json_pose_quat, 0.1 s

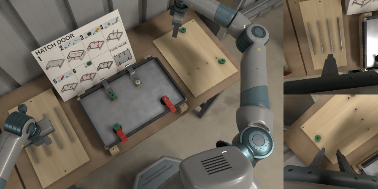R 709 -413 89, 0 1 -100, -68 73 1, 47. L 519 370 137, 0 0 -100, 0 -100 0, 0. Base. Camera 139 155 1169, 31 -20 -93, -53 -85 0
{"right": {"position": [0.709, -0.413, 0.089], "rotation": [0.000, -0.365, 0.931, 0.004], "gripper": 0.047}, "left": {"position": [0.519, 0.370, 0.137], "rotation": [0.000, 1.000, 0.000, 0.000], "gripper": 0.000}, "base": [0.000, 0.000, 0.000]}

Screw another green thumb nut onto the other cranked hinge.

{"right": {"position": [0.727, -0.473, 0.068], "rotation": [-0.001, -0.449, 0.894, -0.002]}}
